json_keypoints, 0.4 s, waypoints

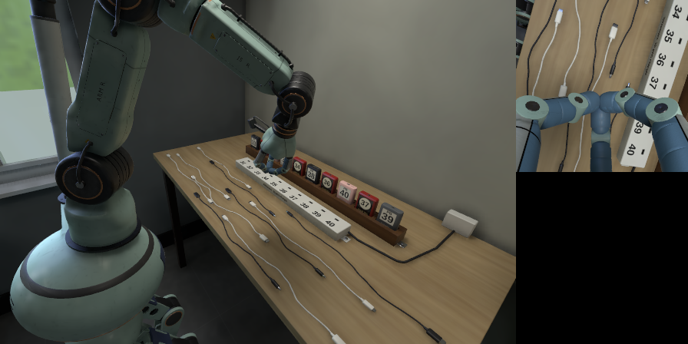R 377 -136 226, 9 40 -91, 98 -18 2, 0, tips 0 -10 142, 6 2 142, -6 2 142. Base. Camera -28 -619 556, 53 70 -48, 81 -59 3
{"arm": {"points": [366.2, -184.3, 335.0, 367.5, -134.0, 225.6, 387.2, -137.6, 226.0], "thumb": [0.0, -10.1, 142.4], "index": [5.8, 1.6, 142.0], "middle": [-5.8, 1.9, 142.0]}, "base": [0.0, 0.0, 0.000]}

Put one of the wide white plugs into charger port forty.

{"arm": {"points": [366.5, -180.4, 315.7, 369.1, -120.0, 211.4, 390.6, -130.3, 208.7], "thumb": [0.0, -12.0, 144.6], "index": [5.1, 2.9, 143.2], "middle": [-5.1, 2.8, 143.3]}, "base": [-0.2, 0.0, 0.000]}
